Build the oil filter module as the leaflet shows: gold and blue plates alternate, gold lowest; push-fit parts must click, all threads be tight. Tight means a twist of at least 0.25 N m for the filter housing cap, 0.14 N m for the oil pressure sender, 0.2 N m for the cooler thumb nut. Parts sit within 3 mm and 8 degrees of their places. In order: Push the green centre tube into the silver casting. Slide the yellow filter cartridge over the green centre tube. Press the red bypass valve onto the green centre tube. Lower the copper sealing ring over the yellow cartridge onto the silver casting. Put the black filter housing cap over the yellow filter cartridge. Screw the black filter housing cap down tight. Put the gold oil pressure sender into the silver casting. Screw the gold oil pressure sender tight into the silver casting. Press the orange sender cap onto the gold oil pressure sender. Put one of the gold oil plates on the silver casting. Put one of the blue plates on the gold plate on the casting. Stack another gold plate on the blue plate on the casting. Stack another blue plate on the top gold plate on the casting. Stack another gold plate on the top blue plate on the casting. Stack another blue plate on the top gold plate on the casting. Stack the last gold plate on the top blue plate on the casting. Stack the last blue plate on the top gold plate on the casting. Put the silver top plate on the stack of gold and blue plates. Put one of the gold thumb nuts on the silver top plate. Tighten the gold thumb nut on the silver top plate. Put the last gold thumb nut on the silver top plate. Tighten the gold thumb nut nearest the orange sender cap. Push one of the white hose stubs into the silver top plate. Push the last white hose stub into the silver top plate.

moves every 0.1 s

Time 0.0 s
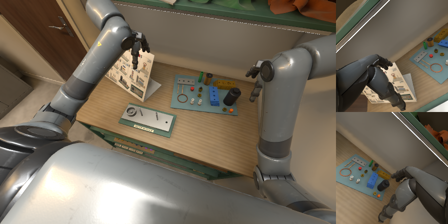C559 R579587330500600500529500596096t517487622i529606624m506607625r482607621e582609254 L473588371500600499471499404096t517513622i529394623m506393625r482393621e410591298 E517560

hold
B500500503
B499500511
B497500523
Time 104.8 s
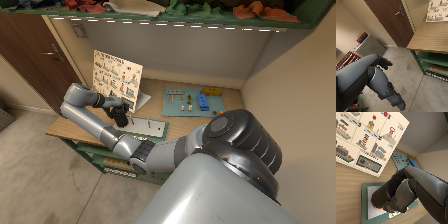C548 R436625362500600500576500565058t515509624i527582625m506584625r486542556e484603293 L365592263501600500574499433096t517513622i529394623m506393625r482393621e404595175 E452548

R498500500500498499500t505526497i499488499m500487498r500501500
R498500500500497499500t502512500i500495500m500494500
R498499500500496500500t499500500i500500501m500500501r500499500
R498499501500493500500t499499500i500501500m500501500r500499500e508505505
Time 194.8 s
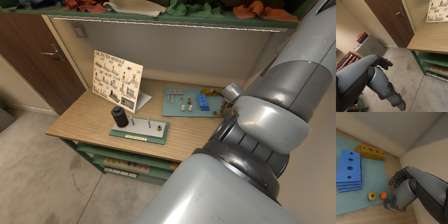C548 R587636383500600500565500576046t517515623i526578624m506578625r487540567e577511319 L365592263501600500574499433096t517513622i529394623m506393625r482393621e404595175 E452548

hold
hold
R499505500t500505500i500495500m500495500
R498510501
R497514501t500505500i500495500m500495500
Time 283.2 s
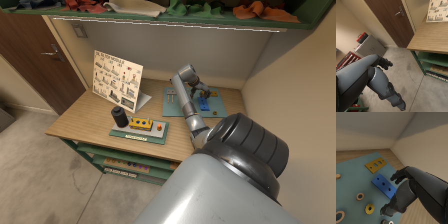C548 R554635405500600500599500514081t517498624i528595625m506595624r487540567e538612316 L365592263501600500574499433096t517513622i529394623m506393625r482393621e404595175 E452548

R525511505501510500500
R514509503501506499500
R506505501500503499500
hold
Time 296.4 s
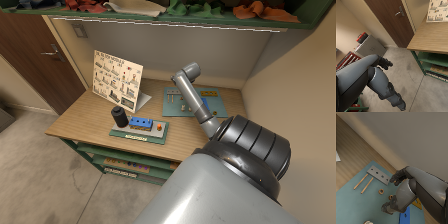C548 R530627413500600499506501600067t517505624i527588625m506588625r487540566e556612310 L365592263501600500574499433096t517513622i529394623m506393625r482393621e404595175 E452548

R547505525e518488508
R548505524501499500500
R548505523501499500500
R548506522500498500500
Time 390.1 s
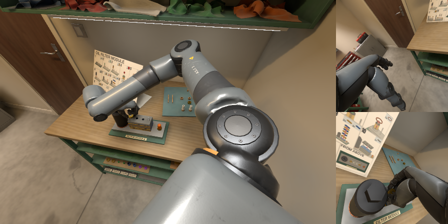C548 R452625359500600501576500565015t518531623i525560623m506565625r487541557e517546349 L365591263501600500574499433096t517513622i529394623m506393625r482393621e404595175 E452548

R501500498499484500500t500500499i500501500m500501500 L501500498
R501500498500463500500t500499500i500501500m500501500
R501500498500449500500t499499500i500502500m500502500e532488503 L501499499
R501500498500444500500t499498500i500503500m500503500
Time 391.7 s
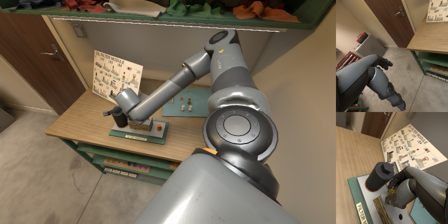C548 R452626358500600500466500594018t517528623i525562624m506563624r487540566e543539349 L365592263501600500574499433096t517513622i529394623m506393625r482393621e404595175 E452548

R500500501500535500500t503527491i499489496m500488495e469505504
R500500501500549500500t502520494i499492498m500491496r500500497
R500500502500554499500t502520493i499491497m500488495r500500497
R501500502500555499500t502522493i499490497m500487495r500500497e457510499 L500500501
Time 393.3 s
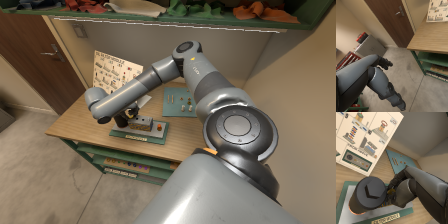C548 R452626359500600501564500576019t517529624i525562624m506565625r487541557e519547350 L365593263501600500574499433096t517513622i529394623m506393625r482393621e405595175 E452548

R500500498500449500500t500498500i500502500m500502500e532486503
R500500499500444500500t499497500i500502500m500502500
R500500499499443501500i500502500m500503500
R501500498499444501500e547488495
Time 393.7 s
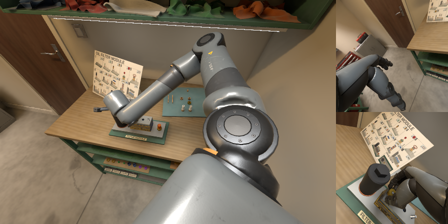C548 R452626359500600500488501599024t517526624i525564624m506568625r487541557e534541350 L365592263501600500574499433096t517513622i529394623m506393625r482393621e404595175 E452548

R501499498500456501500i500502500m500501500r500499505
R500499499501478501500i500502500
R500500499r500500505
R499500500500499500500i500502500r500500504
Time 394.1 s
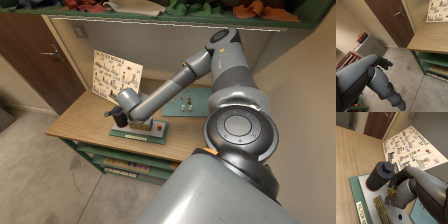C548 R452625358500600500460499592026t517526624i525566624m506569625r487540562e544539349 L365592263501600500574499433096t517513622i529394623m506393625r482393621e404595175 E452548

Rm500499499r500500504
hold
Rt500506500i500496500m500494500r500500502
R500499500500502500500m500495500
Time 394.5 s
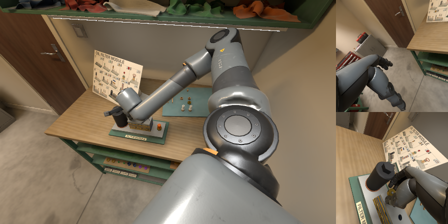C548 R452625358500600500460500592022t516527624i525565624m506565625r487540566e544538349 L365592263501600500574499433096t517513622i529394623m506393625r482393621e404595175 E452548

R500499500500503500500t500501500i500496500m500495500r500500501
R499500500500503500500t501506499i500499500m500497499
R500500500499515500500t502518494i500494498m500492496r500500498
R500500501499535500500t503526491i499491497m500489495r500500497
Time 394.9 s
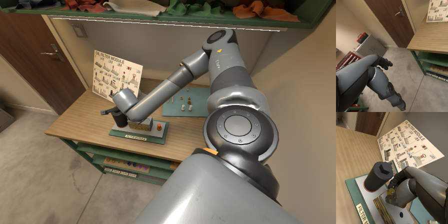C548 R452625358499600499478501597017t517530623i525562624m506563624r487540565e541539349 L365591263501600500574499433096t517513622i529394623m506393625r482393621e404595175 E452548

R499500501500549500500t503525491i499491497m500489495r500500497e457510504
R499499502501554499500t503525491i499491497m500489495r500500497
R499499502501555499500t503524491r500500497e456511499
R500499502501555499500r500500497
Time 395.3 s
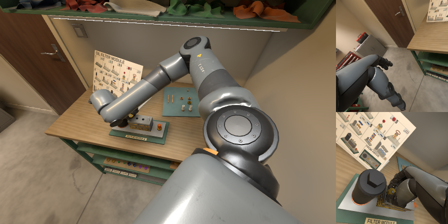C548 R452625359499600500554500584016t516531623i525562624m506564624r487540561e524544351 L365592263501600500574499433096t517513622i529394623m506393625r482393621e404595175 E452548

R500499501500543499500t503522492i499492497r500500497
R500499501500521500500t503521493
R500499500500506500500t503520493i499492497m500489495r500501498
R500499500i499493498r500501498
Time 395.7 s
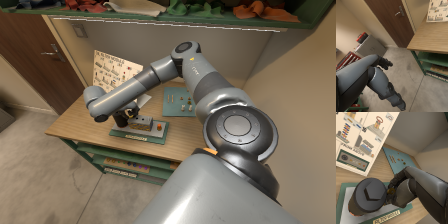C548 R452626359500600500576500565016t516531623i525562624m506564624r487541558e517547350 L365592263501600500574499433096t517513622i529394623m506393625r482393621e404595175 E452548

Rm500489496
R500499500500499500500t502510497i500496499m500494498
R500499501500498500500t499500500i500499500m500499500r500499501
R500499501500486500500t500499500i500501500m500501500e507494501
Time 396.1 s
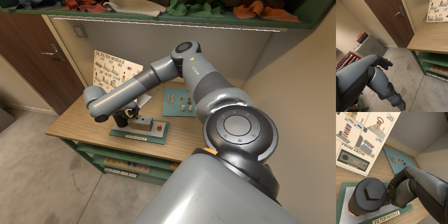C548 R452625359500600500573500568018t516529623i525563624m506565625r487541558e517547350 L365592263501600500574499433096t517513622i529394623m506393625r482393621e404595175 E452548

R499499500500464501500t500499500i500502500m500502500
R499500499500449501500t500499500i500502500m500502500e533488503
R501501498500445500500
R501500498500445500500t500499500e543486499
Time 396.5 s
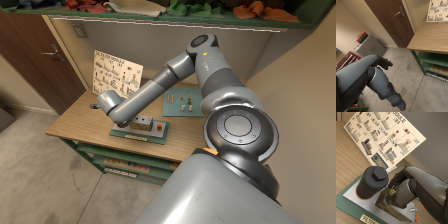C548 R452625359500600500508500600022t516527624i525565624m506567625r487540558e530542351 L365592263501600500574499433096t517513622i529394623m506393625r482393621e404595175 E452548

R501501498500445501500
R501500498500457501500t500500499
R502501499500478500500
hold
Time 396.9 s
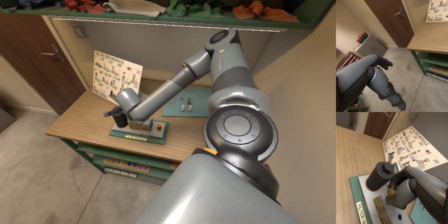C548 R452626358500600500459500591023t516527623i525565624m506567625r487540558e543539349 L365592263501600500574499433096t517513622i529394623m506393625r482393621e404595175 E452548

hold
R500500500
Rt501503501i500497501m500495500r500500508
R501500500500502501500
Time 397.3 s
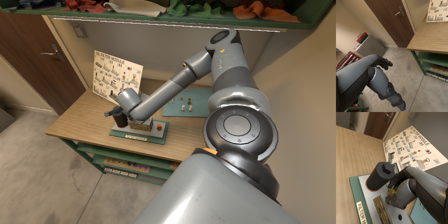C548 R452626358500600500460500592020t516527623i525564625m506565625r487540563e544539349 L365592263501600500574499433096t517513622i529394623m506393625r482393621e404595175 E452548

R500500500500504500500t501503501i500497500
R500500500499504500500t501507498i500497498m500497498r500501501
R500501501500515500500t502517494i499493497m500492496r500500498
R500500501500535500500t502522492i499491497m500489495r500500497e469506504
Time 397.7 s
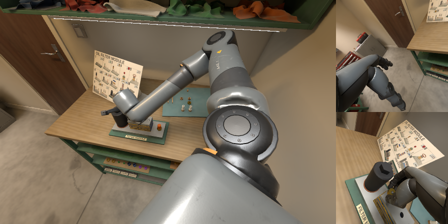C548 R452626358499600500478500598016t517530623i525561624m506563624r487540565e542540350 L365592263501600500574499433096t517513622i529394623m506393625r482393621e404595175 E452548

R499500502500549500500t501519494i499493498m500491496r500500497
R499500502500554499500t501519494i499491498m500489496r500500497e455510502
R500499501500555499500t502521493i499491497m500488495r500500497
R501500501500555499500t503523492r500500497e462511497 L501500501
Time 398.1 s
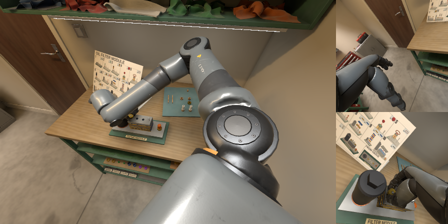C548 R452626359499600500555501584015t516530623i525560624m506563624r487540561e524544350 L365592263501600500574499433096t517513622i529394623m506393625r482393621e404595175 E452548

R501500500500542499500t503522492r500500497
R500499499500520499500t503521493i499492497 L500500499
Rt503519494i499493498m500489496r500501498
Rt502516495i500494498m500490496 L501499499
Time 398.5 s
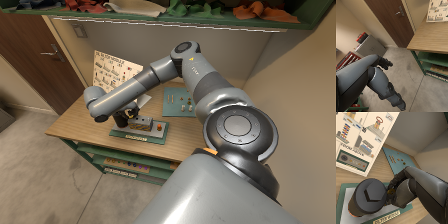C548 R452626359500600500576500565015t517530623i525560624m506564625r487541558e517547349 L365592263501600500574499433096t517513622i529394623m506393625r482393621e405595175 E452548

R500499499500500500500t502517495i499493498r500501499
Rt502516495r500501499
Ri500494498r500501499
R500500499500499500500t501508498i500497499m500495498
R500500499500498500500t499500500i500499500m500499500r500499501
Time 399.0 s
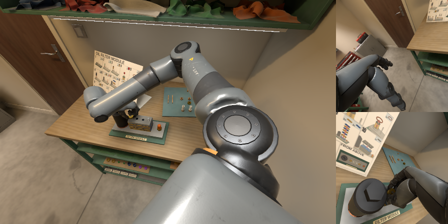C548 R452626359500600500576500565016t517530623i525561624m506564625r486542557e517547349 L365592263501600500574499433096t517513622i529394623m506393625r482393621e404595175 E452548

R500500499500485501500t500499500i500501500m500501500r500499501
R500500499500464501500t500498500i500501500m500501500
R500500499500450500500t500498500i500502500m500502500e532489503
R500500499500445500500t500497500i500502500m500503500
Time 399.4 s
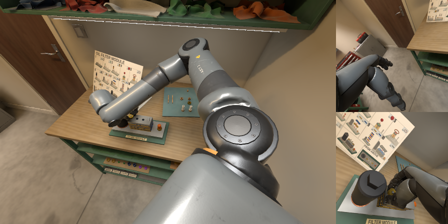C548 R452626359500600500539500592021t517527623i525563625m506566625r487541558e525544350 L365592263501600500574499433096t517513622i529394623m506393625r482393621e405595175 E452548

R500499499500444501500e546487499
R501500499500444501500i500502500
R501499499500457500500i500503500r500499504
R501500499500479500500r500499505
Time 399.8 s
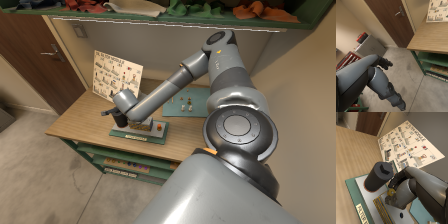C548 R452626358500600500465500594025t517526623i525566625m506568625r487541559e542540349 L365592263501600500574499433096t517513622i529394623m506393625r482393621e404595175 E452548

Rm500499500r500499505
Rr500500504
Rr500500503
Rt500504500i500495500m500494499r500500503
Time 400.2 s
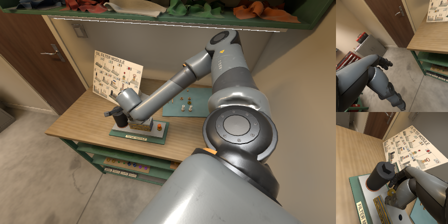C548 R452626358500600500460500592025t517526623i525567625m506568625r487540565e544540349 L365592263501600500574499433096t517513622i529394623m506393625r482393621e405595175 E452548

R501499500500502501500
R500499500500503501500t500504500i500495500
R499500500500503500500t501513496i500495498m500494497r500500499
R500500501500515499500t503528490i499489495m500488494r500500497e485501502
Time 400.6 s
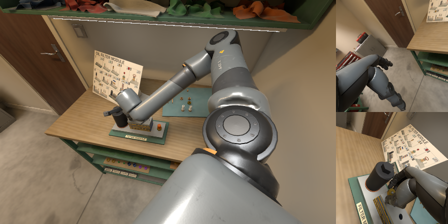C548 R452626358499600500463500593018t517528623i525562624m506564624r487540566e544540349 L365592263501600500574499433096t517513622i529394623m506393625r482393621e404595175 E452548

R500500501500536500500t504531487i499487495m500486493
R499499502500549500500t502524491i499491497m500489495r500500497e458508504
R500499503500554499500r500500497
R502499503500555499500t502524491i499491497m500487495r500500497 L500500501
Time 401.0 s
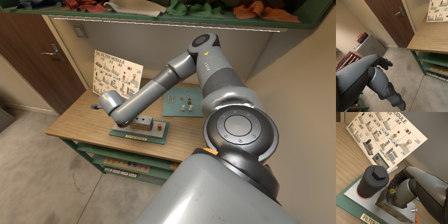C548 R452626359499600500527501596014t517531622i525559623m506564624r487540562e529543351 L365592263501600500574499433096t517513622i529394623m506393625r482393621e405595175 E452548

R503499502500555499500t502525490m500485494r500500497e463510497
R502499500500542499500t503527489i499490496m500483493r500500497
R502499499501520499500t502526490i499491497
Rt502524491m500484493r500501498
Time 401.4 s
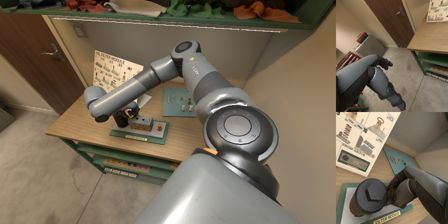C548 R452626359500600500576500565013t517532622i525559623m506564624r487540559e518547349 L365592263501600500574499433096t517513622i529394623m506393625r482393621e405595175 E452548

R502499499500500500500t502522492i499492498m500485494 L502499499
Rt501521493i500493498m500486495r500501499
Rt500511497i500497499m500493498
R501500498500497500500t500501500i500500499m500500499r500499501 L501499498
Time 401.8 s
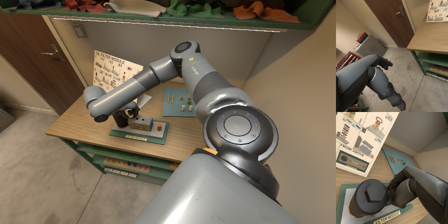C548 R452626359500600501577500564014t517531623i525559624m506564625r487541557e517547349 L365592263501600500574499433096t517513622i529394623m506393625r482393621e405595175 E452548

R501500498500484500500t500500499i500501500m500501500
R500500498500463500500t500499500i500501500m500501500
R500500498499449501500t499499500i500502500m500502500
R501500498499444501500t499498500i500502500m500503500e543486502
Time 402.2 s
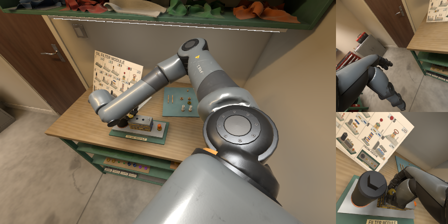C548 R452626359500600500540500591019t518528623i525561624m506566625r487540558e525545351 L366592263501600500574499433096t517513622i529394623m506393625r482393621e405595175 E452548

R501500498500443500500m500502499
R501500498500442501500t499499499i500501500m500500499 L500500501
R501500498500454501500m500499500e538490494
R501499498500477501500
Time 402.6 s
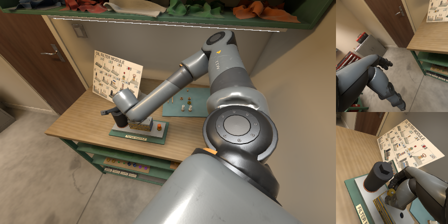C548 R452626359500600500466500594023t517526623i525563624m506567624r487540558e542539349 L365592263501600500574499433096t517513622i529394623m506393625r482393621e404595175 E452548

hold
Rt500502500
Rt500501500
hold
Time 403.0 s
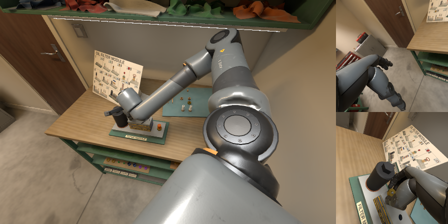C548 R452626358499600499460500592022t517526622i525563624m506567625r487540558e544539349 L365592263501600500574499433096t517513622i529394623m506393625r482393621e405595175 E452548

Rt501501500
R501499500
hold
Rt500501500
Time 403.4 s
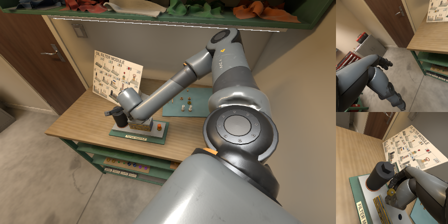C548 R452626358499600499460500592022t518527622i525563624m506567625r487540558e545539349 L365592263501600500574499433096t517513622i529394623m506393625r482393621e404595175 E452548

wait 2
R501500500501501500500t499502501i500498501m500495500r500500508
R500500500501502500500
R500501500500503499500t500499501i500502501m500500499
R500501500500507499500t501512497i500496498m500496498r500501501
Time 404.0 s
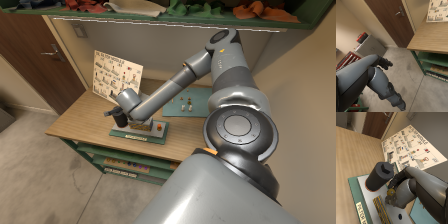C548 R452626358500600500463500593021t517527624i525563625m506564625r487540566e544539349 L365592263501600500574499433096t517513622i529394623m506393625r482393621e404595175 E452548

R500500500500525500500t503524492i499490496m500490496r500500497
R500500501500544500500t503529489i499486495m500487495
R499500502500553500500t504528488m500488494r500500497e455509503
R500500502500555499500t504529488i499485494m500487494r500500497
